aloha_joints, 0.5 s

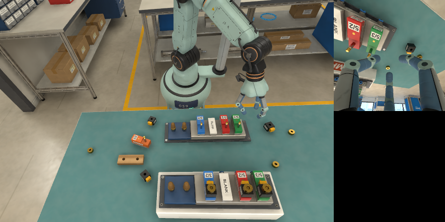R joints -40 -3 115 -13 45 -39, 341 259 139, 23 14 -96, 7 98 16, 49, tips 0 -32 147, 28 17 146, -28 16 147. Torso joints 157. Base. Camera 857 -22 758, -65 -8 -76, -3 100 -8
[-0.690, -0.057, 1.998, -0.219, 0.789, -0.687, 0.35, 0.000, -0.032, 0.147, 0.028, 0.017, 0.146, -0.028, 0.016, 0.147, 0.157, 0.000, 0.000, 0.000]

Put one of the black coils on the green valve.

[-0.826, 0.277, 1.693, -0.177, 0.968, -0.485, 0.34, 0.000, -0.033, 0.146, 0.028, 0.017, 0.146, -0.028, 0.016, 0.147, 0.157, 0.000, 0.000, 0.000]
